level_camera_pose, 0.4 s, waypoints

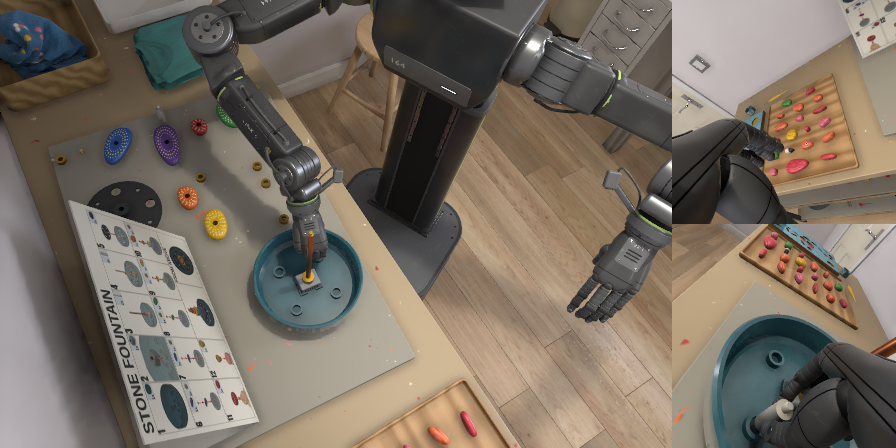R 36 998 479, 8 99 7, 24 4 -97, 5, tips 13 25 104, 13 48 106, 5 38 53, -9 35 47, -18 35 42. L 445 744 311, 0 100 0, 56 0 83, 81, tips 13 10 103, 18 -89 104, 3 -90 105, -11 -90 102, -24 -88 86. Base. Camera 1068, 6 88 48, 100 -7 0
R509750370508599507524504403005t500500500i500500500m500500500r500500500l500500500 L611686328500600500556500583081t500500500i500500500m500500500r500500500l500500500 B500500500

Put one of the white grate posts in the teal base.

R509752370509599507524505403000t501513496i502489496m500499501
